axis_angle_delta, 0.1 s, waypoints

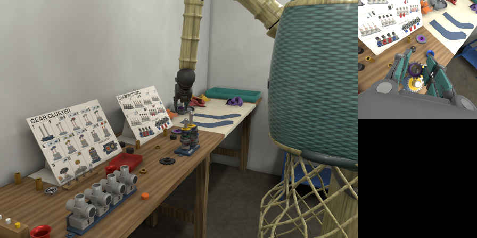R 605 -380 250, 26 -65 -72, -93 -36 0, 38. Base. Camera 247 1049 601, 24 -93 -28, -97 -25 2

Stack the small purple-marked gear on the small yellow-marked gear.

position: -6.6 2.0 -1.6; rotation: -0.01 0.02 -1.00 12.7; gripper: 2.9
base: 0.0 0.0 0.0
